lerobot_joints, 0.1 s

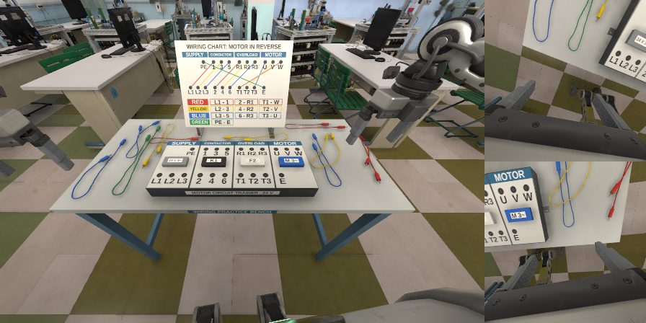R joints 74 75 -60 101 -89 105 -154, 406 -397 232, 0 4 -100, -1 -100 -4, 110. L joints 108 75 -99 100 -84 97 -155, 410 400 236, 0 0 -100, 0 -100 0, 110. Torso joints 426. Base. Head -8 47. Camera 119 -11 499, 68 -9 -73, -14 -99 0
{"right_j1.pos": 74.4, "right_j2.pos": 74.5, "right_j3.pos": -59.8, "right_j4.pos": 100.8, "right_j5.pos": -89.2, "right_j6.pos": 104.6, "right_j7.pos": -153.8, "right_grip.pos": 100, "left_j1.pos": 107.6, "left_j2.pos": 74.7, "left_j3.pos": -98.6, "left_j4.pos": 100.0, "left_j5.pos": -84.0, "left_j6.pos": 97.4, "left_j7.pos": -154.6, "left_grip.pos": 100, "t1.pos": 425.7, "forward.pos": 0.0, "left.pos": 0.0, "turn_left.pos": 0.0, "pan.pos": -7.9, "tilt.pos": 46.6}

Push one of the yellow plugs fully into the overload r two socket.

{"right_j1.pos": 75.2, "right_j2.pos": 73.2, "right_j3.pos": -59.9, "right_j4.pos": 100.1, "right_j5.pos": -90.7, "right_j6.pos": 106.1, "right_j7.pos": -154.1, "right_grip.pos": 100, "left_j1.pos": 107.6, "left_j2.pos": 74.7, "left_j3.pos": -98.7, "left_j4.pos": 100.0, "left_j5.pos": -84.0, "left_j6.pos": 97.4, "left_j7.pos": -154.6, "left_grip.pos": 100, "t1.pos": 425.7, "forward.pos": 0.0, "left.pos": 0.0, "turn_left.pos": 0.0, "pan.pos": -7.9, "tilt.pos": 46.6}
